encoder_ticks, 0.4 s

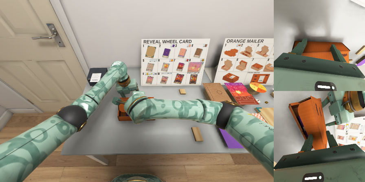R joints 61 15 -83 116 65 -127 42, 443 -6 134, 58 1 -81, 81 0 58, 45. L joints 55 -1 -35 53 78 -111 66, 551 29 40, -11 -28 -95, 1 -96 28, 80. Torso joints 313. Base. Head 0 51. Camera 152 0 593, 63 0 -78, 0 -100 0
2745,2218,1109,3363,2788,599,2525,45,2669,2031,1646,2655,2932,780,2795,80,313,0,0,2048,2049,2628

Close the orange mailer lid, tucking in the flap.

2705,2222,1046,3337,2665,666,2517,24,2668,2031,1646,2655,2933,779,2795,80,312,0,0,2048,2049,2628
